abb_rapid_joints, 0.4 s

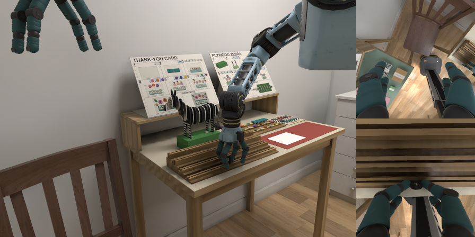R joints 65 46 -117 109 -126 56 20, 326 -180 35, 0 0 -100, -52 -85 0, 20, tips 19 -17 131, 19 19 132, -19 37 131, -19 -37 131. L joints 120 57 -107 89 -74 99 -59, 497 320 447, 0 0 -100, 0 -100 0, 112, tips 19 66 131, 19 -66 131, -19 -66 131, -19 66 131. Torso joints 848. Base. Camera 107 634 427, 45 -85 -26, -89 -45 -4
T_ROB_R: MoveAbsJ [65.1,46.0,-117.0,108.9,-126.4,56.5,19.8], vmax, fine, tool0;
T_ROB_R: g_MoveTo 19.5;
T_ROB_R: Set_thumb [18.6,-17.0,131.3];
T_ROB_R: Set_index [18.6,18.7,132.1];
T_ROB_R: Set_middle [-18.6,37.2,131.2];
T_ROB_R: Set_ring [-18.6,-37.1,131.0];
T_ROB_L: MoveAbsJ [119.8,56.9,-106.9,89.1,-74.1,98.6,-58.9], vmax, fine, tool0;
T_ROB_L: g_MoveTo 111.7;
T_ROB_L: Set_thumb [18.6,66.1,131.0];
T_ROB_L: Set_index [18.6,-66.1,131.0];
T_ROB_L: Set_middle [-18.6,-66.1,131.0];
T_ROB_L: Set_ring [-18.6,66.1,131.0];
Set_torso [848.3];
Set_base [0.0,0.0,0.0];

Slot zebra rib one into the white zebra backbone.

T_ROB_R: MoveAbsJ [70.6,49.1,-115.8,113.4,-121.4,60.0,12.3], vmax, fine, tool0;
T_ROB_R: g_MoveTo 4.9;
T_ROB_R: Set_thumb [18.6,-11.0,129.5];
T_ROB_R: Set_index [18.6,11.0,130.0];
T_ROB_R: Set_middle [-18.6,37.0,130.5];
T_ROB_R: Set_ring [-18.6,-37.0,130.7];
Set_base [0.0,0.1,0.0];
